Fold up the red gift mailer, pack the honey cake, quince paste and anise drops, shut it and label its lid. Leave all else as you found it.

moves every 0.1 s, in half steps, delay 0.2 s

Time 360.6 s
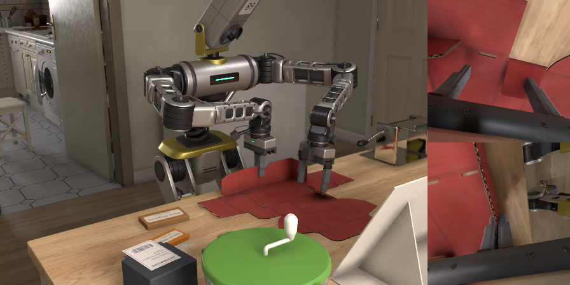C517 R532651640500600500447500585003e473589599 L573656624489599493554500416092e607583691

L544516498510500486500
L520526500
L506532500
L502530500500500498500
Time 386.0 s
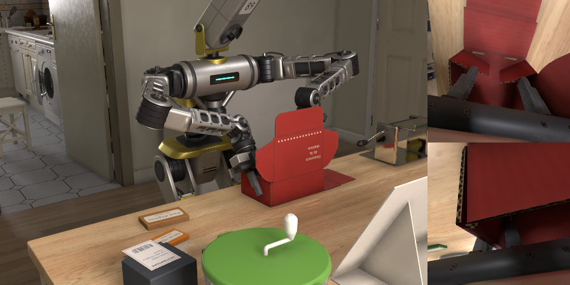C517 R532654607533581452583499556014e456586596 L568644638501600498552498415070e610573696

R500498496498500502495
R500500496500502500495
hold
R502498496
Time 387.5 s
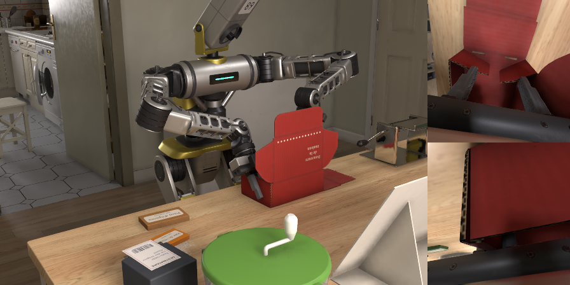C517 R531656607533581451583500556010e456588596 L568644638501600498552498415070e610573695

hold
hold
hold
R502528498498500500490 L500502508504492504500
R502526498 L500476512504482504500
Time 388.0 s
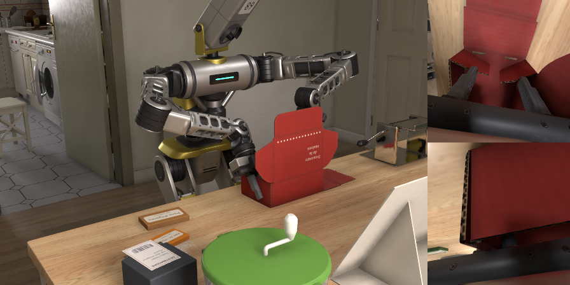C517 R531656607532582452583500556010e456588596 L568644638501600498552498415070e610574696

L508464516502474502500e506474520
L520466520502470502491
L530482528502466502500
L534494532502464502488
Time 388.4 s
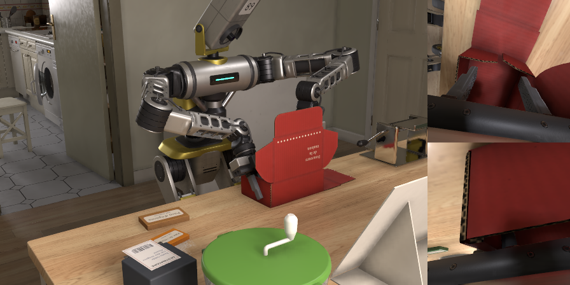C517 R531657607532582452583500556009e456589596 L570637642500600500566500425062e611570700

L534498534502464502500
L536498534500462502487
L536498536500462502500
L536498536502464502487
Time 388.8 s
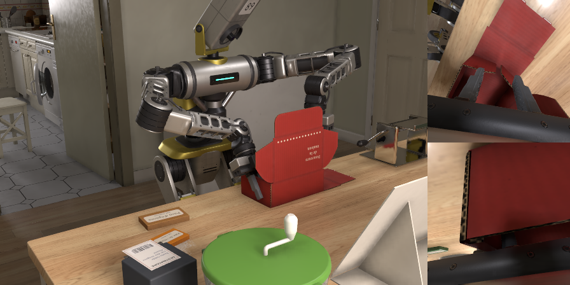C517 R531657607532582452583500556009e456589596 L577636650498600499584501447037e615570711

L536502532502464502500
L536506530502464500488
L534510528502462500500
L532512524500462502496e504504542
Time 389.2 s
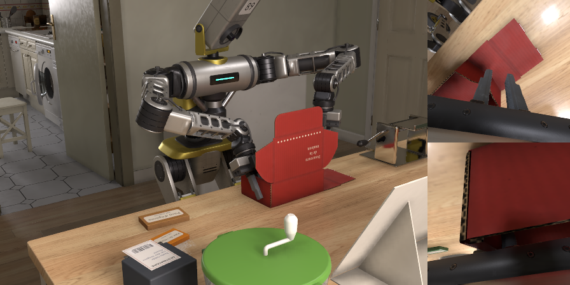C517 R531657607532582452583500556009e456589596 L585636657498600499596502472012e618571722

L532516522500464502500e502504536
L532520518502464502500e502506532
L532524516502462502500
L532524514500462500500
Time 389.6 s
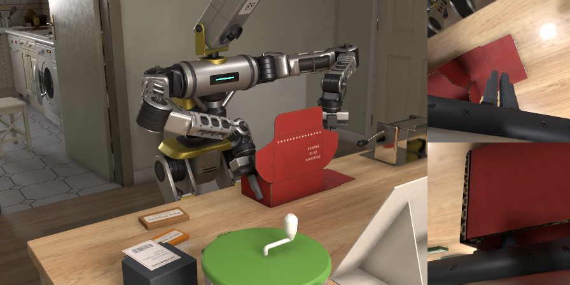C517 R531657607532582452583500556009e456588596 L592639663496600499600504500005e618572730

L532526516500464500500
L532526516502464502495
L532526514502464502500
L532526514500462502500
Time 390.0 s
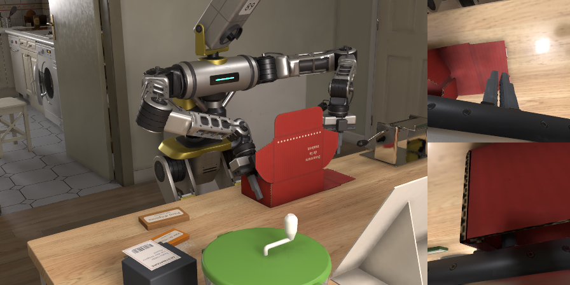C517 R531657607532582452583500556009e456589596 L598644666496600498596504528004e619575736

L532528516500462502500
L530524514500466500500
L518516506500480500500
hold
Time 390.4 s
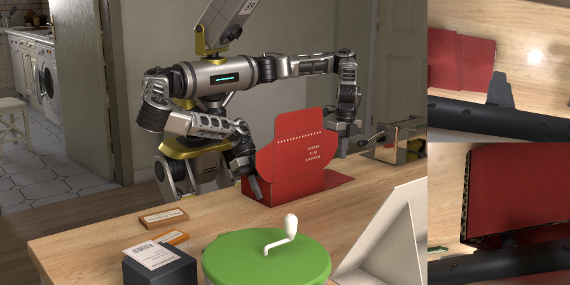C517 R531657607532582452583501556009e456589596 L605649670496600497585505553000e618578741

hold
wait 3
L500500498
hold
hold
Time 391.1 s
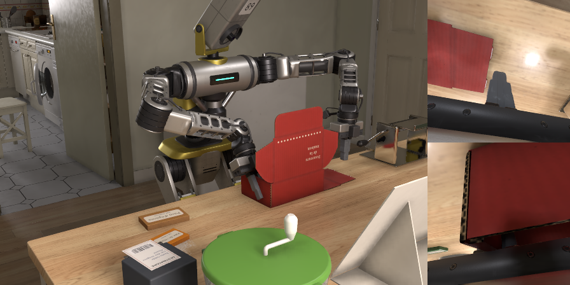C517 R531657607532582452583500556009e456589596 L606650670496600497583505555000e618578741

hold
L502522496500498500500
L500544494
L498556494502498500500e502508478
Re506510502 L496552494
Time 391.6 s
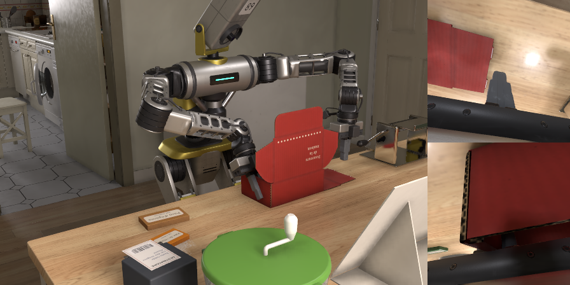C517 R531657607532582452583500556009e456589596 L606652670496600496583505556000e618579740

L492532492
L488512490
L488504488
L488500488498500504500
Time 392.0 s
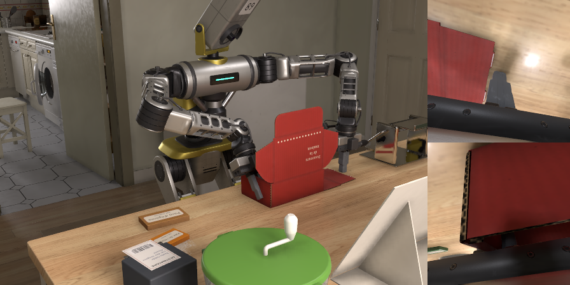C517 R531657607532582452583500556009e456588596 L604661669496600497582504556000e619580735

L490488490492500512500
L490476492484500522500
L488472490480500528500
L486476490480500530500
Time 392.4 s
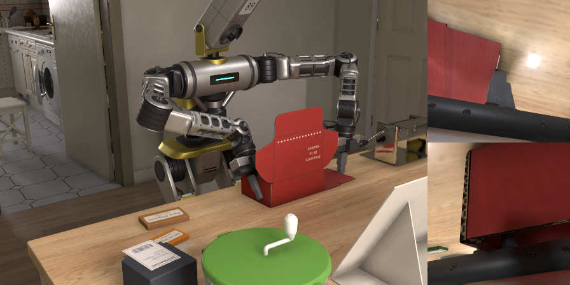C517 R531657607532582452583501556009e456588596 L603659668491599494582511556000e619580739

L482478486480500530500
L476480482480500530500
L464482472480500530500
L452486464480502528510
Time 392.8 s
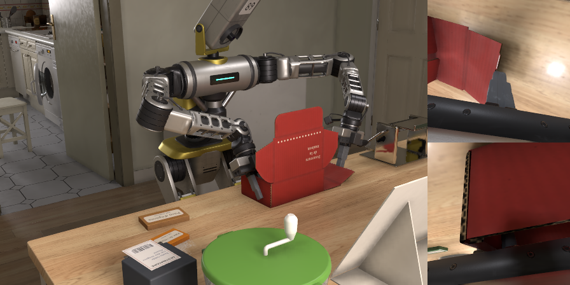C517 R531657607532582452583501556009e456588596 L601654666471594480577535553000e617581746

L452498466486502520500
L464502474492500512534
L464510474
L456514468498500502528
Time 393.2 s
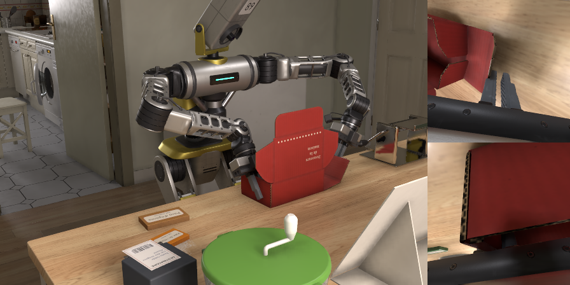C517 R531657607532582452583501556009e456588596 L593651661457585470570552548023e617583745

L458504470500500500500
L460486472502500498525
L476466480504500496500e504480476
L496458494506500494515
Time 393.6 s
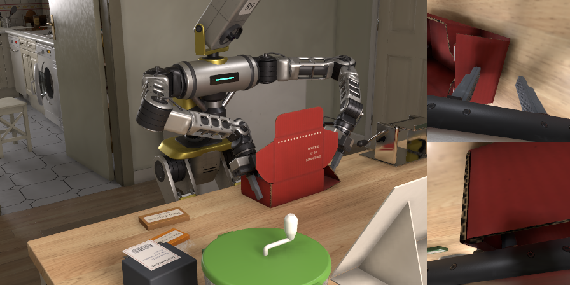C517 R531657607532582452583501556009e456588596 L584652655456584469570554547076e618583739

L512484506506500494500
L520516512504500496479
L520528510502500496500
L516524508502500498460
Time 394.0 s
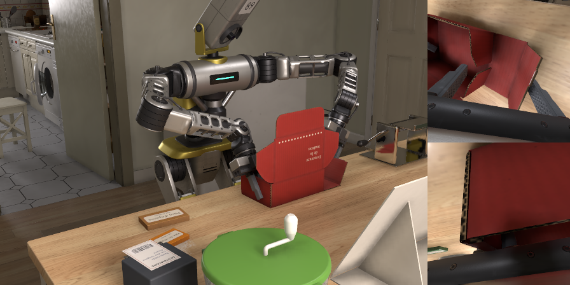C517 R531657607532582452583500556009e456588596 L583647655460587472572549549102e619580738

L514522506502500498500
L514522506502500498473
L512522506502500498500
L510520506502500498500
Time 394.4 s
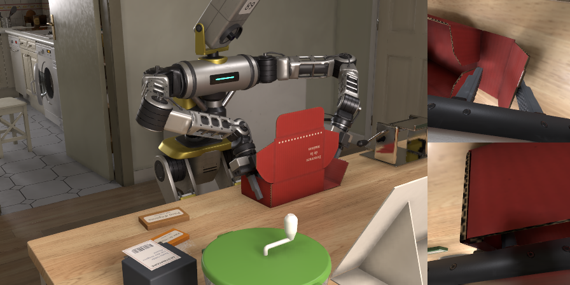C517 R531657607532582452583501556009e456588596 L586652657461588473573547550040e618582739

L508512504
L504506500
hold
L502502498500500500473
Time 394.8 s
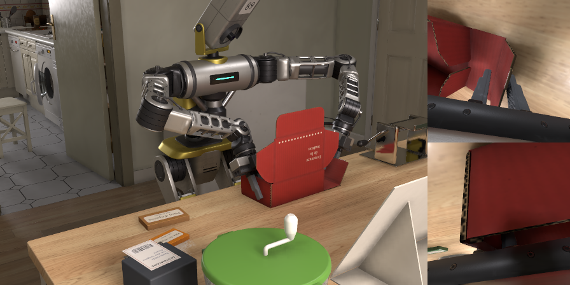C517 R531657607532582452583501556009e456588596 L588654658462589474573546550027e618582740

hold
hold
hold
hold
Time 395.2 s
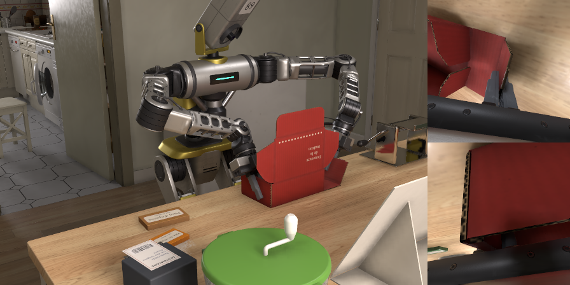C517 R531657607532582452583500556009e456588596 L588655658462589474573546550002e618582740

hold
L500492496508500490500
L498482496514500482500
L494476494516502480500
R500526498498502498500 L492474492516502480500
L488470490516502478500e500468450
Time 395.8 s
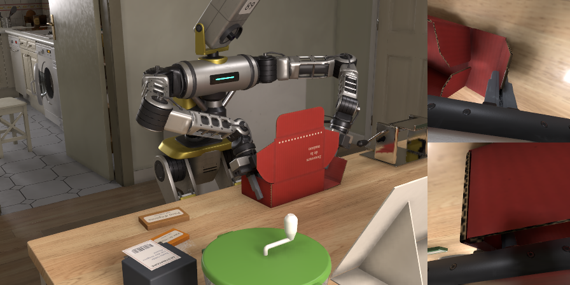C517 R531657607532582452583500556009e456588596 L587652657470593479577536553002e619580735

L484470486518500478500e497462442
L478468482518500476500
L474466480518502476500
L468466476516502478500
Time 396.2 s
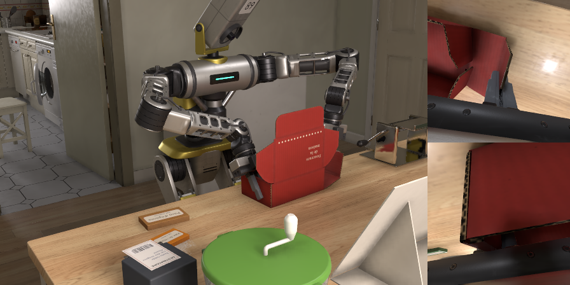C517 R531657607533582453583499556009e456588596 L585645656489599491581514556002e618572722

L466472474516500478500
L466480474516500480500
L466484476514500482500
L478492482504500496500
